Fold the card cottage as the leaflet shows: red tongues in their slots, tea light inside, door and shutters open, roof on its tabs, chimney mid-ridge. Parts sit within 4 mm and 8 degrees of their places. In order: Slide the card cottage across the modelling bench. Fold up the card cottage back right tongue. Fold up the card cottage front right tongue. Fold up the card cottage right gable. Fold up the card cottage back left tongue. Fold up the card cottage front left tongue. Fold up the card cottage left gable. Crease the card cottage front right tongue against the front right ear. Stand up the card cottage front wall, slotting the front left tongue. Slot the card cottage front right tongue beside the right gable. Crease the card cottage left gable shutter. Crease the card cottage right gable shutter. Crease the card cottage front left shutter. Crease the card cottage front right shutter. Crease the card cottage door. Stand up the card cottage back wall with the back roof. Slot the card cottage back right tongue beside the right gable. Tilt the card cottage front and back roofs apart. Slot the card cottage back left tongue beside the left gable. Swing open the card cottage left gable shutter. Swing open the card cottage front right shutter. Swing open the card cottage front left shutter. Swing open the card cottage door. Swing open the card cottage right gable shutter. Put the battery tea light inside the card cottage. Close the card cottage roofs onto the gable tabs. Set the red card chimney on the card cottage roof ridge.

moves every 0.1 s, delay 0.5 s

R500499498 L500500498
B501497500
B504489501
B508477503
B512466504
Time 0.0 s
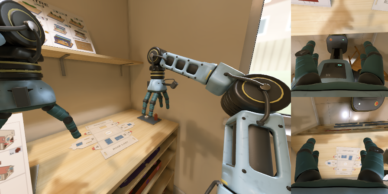C512 R509536353500600500432500426111t519434631i519566631m481566631r481434631e560513305 L439535293500600500568500574112t519566631i519434631m481434631r481566631e441511224 E453512

B516457505
B518450505
B520444506
B521441506
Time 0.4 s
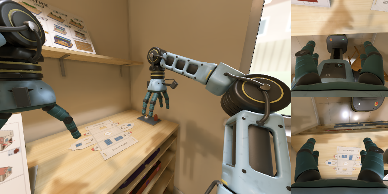C512 R509535353500600500432500426111t519434631i519566631m481566631r481434631e560513305 L439535294500600500568500574112t519566631i519434631m481434631r481566631e441512224 E453512

B522440507
B521442507
B520446506
B518451505
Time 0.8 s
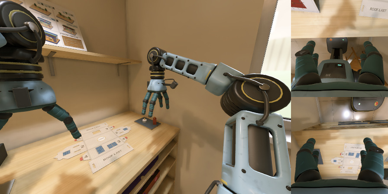C512 R509536353500600500432500426111t519434631i519566631m481566631r481434631e560513306 L439535294500600500568500574112t519566631i519434631m481434631r481566631e442512224 E453512

B515459504
B511468504
B507479502
B503490501
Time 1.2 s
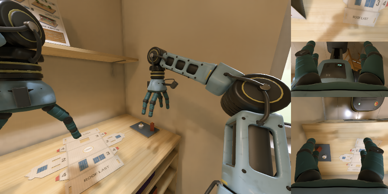C512 R509536353500600500432500426111t519434631i519566631m481566631r481434631e559513305 L439535293500600500568500574112t519566631i519434631m481434631r481566631e441511223 E453512

hold
hold
hold
hold
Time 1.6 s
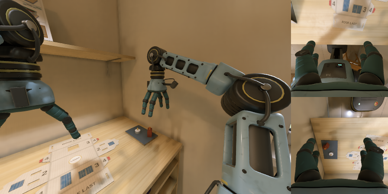C512 R509536352500600500432500426111t519434631i519566631m481566631r481434631e559513304 L439535293500600500568500574112t519566631i519434631m481434631r481566631e441511222 E453512

hold
hold
hold
hold
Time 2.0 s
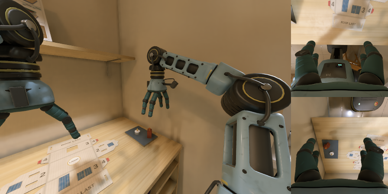C512 R509535353500600500433500426111t519434631i519566631m481566631r481434631e560513306 L439535293500600500568500574112t519566631i519434631m481434631r481566631e441511224 E453512

R500497499 L500498499
R500493499e499494501 L500494499e500495502
R500487499e500488501 L500488499e500488501
R500481498e500480501 L500480498e500480500
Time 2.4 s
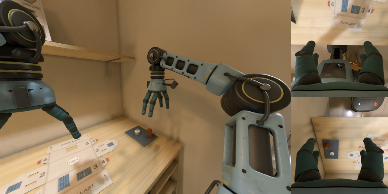C512 R509536353500600500432500426111t519434631i519566631m481566631r481434631e560513305 L439535293500600500568500574112t519566631i519434631m481434631r481566631e441511223 E453512

R500474498e500476500 L500474498e500476502
R500469498e498472500 L500469498e501475504
R500466499e497470500 L500467498e502475505
R500467499e497471500 L500467498e502475505
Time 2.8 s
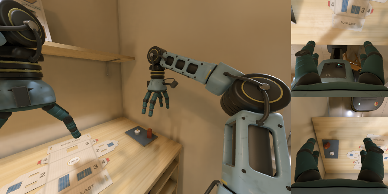C512 R509535353500600500432500426111t519434631i519566631m481566631r481434631e559513305 L439535293500600500568500574112t519566631i519434631m481434631r481566631e441512224 E453512

R500469498e498472500 L500469498e501475504
R500472498e500473501 L500472498e500474502
R500472498e500473501 L501473498e500474502
R500473499e500473501 L501474498e500473501
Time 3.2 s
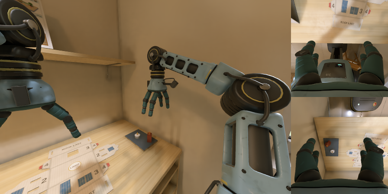C512 R509535353500600500432500426111t519434631i519566631m481566631r481434631e559513305 L439534293500600500568500574112t519566631i519434631m481434631r481566631e442512224 E453512

R500472499e499473501 L500473498e500474502
R500473499e500473501 L500473498e500474501
R500472498e499473501 L500472498e500474502
R500473498e500473501 L500473498e500474501
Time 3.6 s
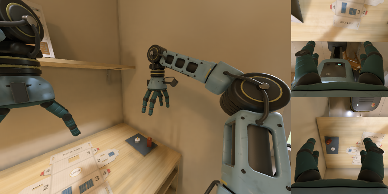C512 R509534353500600500433500426111t519434631i519566631m481566631r481434631e559512305 L439533293500600500568500574112t519566631i519434631m481434631r481566631e442512225 E453512

R500472498e500473500 L500473498e500474502
R500472498e499473500 L500473498e500474502
R500472498e499473501 L500473498e501474502
R500472498e499473501 L500473498e501474502
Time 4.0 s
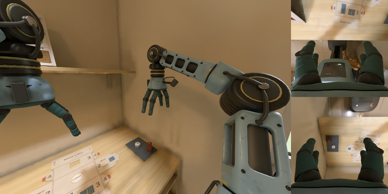C512 R509534353500600500432500426111t519434631i519566631m481566631r481434631e559512305 L439533293500600500568500574112t519566631i519434631m481434631r481566631e442512225 E453512

R501473498e500474501 L500474498e500474501
R501474499e500474501 L500474498e500474501
R500474499e500474501 L500474498e500474501
R500473498e499473501 L500473498e500474502
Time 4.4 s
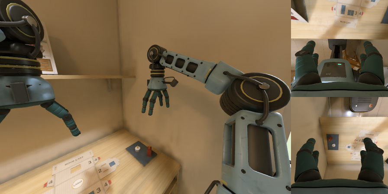C512 R509534353500600500432500426111t519434631i519566631m481566631r481434631e559512305 L439533293500600500568500574112t519566631i519434631m481434631r481566631e442512225 E453512

R500474498e500473501 L500474498e499474501
R500477498e502475501 L500478498e498472498
R500483498e503480502 L500484498e498476497
hold
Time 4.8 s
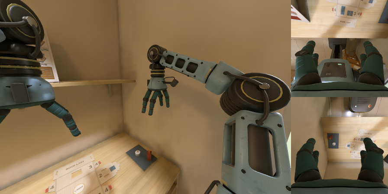C512 R509534353500600500432500426111t519434631i519566631m481566631r481434631e559512305 L439533293500600500568500574112t519566631i519434631m481434631r481566631e442512225 E453512

hold
hold
hold
R500498498 E501501
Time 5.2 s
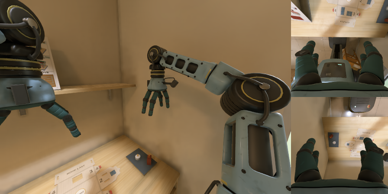C512 R509535353500600500432500426111t519434631i519566631m481566631r481434631e559513305 L439534293500600500568500574112t519566631i519434631m481434631r481566631e441512224 E453512

E515514
E543539
E578569
L500499498 E608596
L500499498 E625612
